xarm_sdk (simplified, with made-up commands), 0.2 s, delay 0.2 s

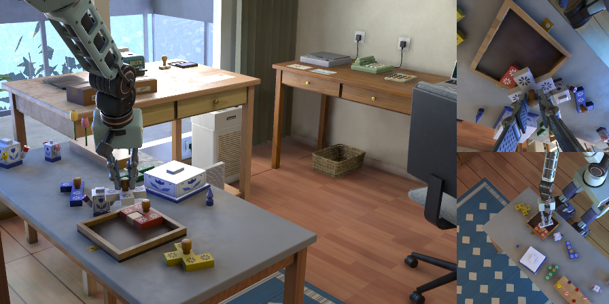R 432 71 121, 17 36 -92, -91 41 -1, 19. Camera 68 -995 602, 48 81 -35, 86 -50 2
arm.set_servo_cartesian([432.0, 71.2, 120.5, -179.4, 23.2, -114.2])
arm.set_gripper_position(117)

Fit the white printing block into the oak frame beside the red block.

arm.set_servo_cartesian([392.5, 86.8, 99.9, -179.9, 23.4, -89.9])
arm.set_gripper_position(0)
